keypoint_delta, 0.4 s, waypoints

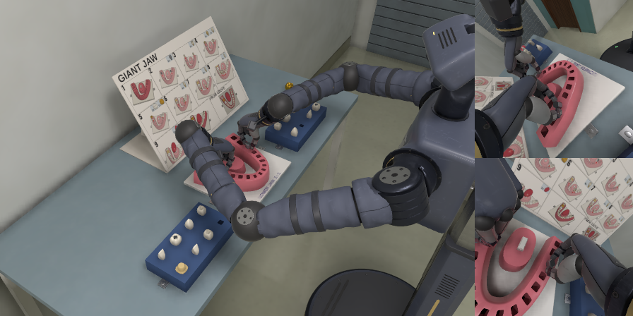R 42 946 1101, 0 100 0, -73 0 68, 7, tips 15 31 124, 16 62 125, 6 45 62, -10 43 56, -22 41 51. L -38 945 975, 0 100 0, -74 0 -68, 7, tips 15 -31 125, 16 -62 125, 7 -45 63, -10 -43 56, -22 -42 51. Base. Camera 1020, 0 68 74, 100 -1 0

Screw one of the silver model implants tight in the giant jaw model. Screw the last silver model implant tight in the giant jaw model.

R500500499513499523489500482t500498500i500503500m500499504r500498504l500500502 L501500500520500485481500512t499503500i500497500m500501505r500502503l500501501 B500500500
